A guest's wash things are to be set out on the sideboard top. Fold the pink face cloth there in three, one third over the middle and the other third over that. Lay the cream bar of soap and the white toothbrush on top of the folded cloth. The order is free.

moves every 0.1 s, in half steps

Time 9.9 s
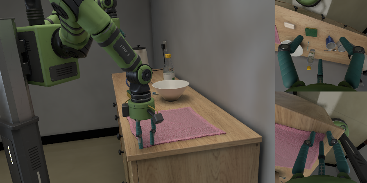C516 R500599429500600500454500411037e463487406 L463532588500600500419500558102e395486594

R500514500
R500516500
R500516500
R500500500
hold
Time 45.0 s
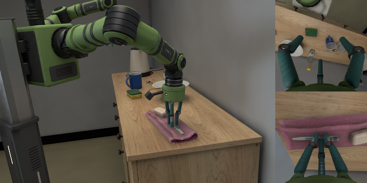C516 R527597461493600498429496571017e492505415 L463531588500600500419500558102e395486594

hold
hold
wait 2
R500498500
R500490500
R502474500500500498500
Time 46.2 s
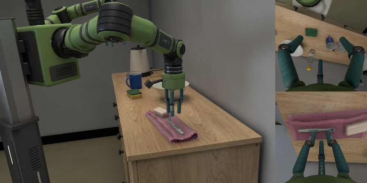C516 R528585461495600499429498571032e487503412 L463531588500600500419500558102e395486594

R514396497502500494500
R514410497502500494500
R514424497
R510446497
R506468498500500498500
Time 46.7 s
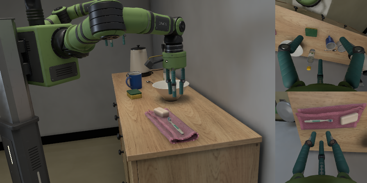C516 R531566461500600500429500571032e483501410 L463531588500600500419500558102e395486594

hold
hold
hold
hold
hold
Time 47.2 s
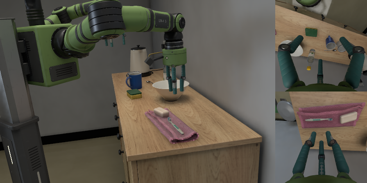C516 R531564460500600500429500571032e483501410 L463531588500600500419500558102e395486594

hold
hold
hold
hold
hold
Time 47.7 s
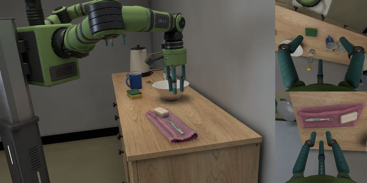C516 R531564460500600500429500571032e483501410 L463532588500600500419500558102e395486594

done
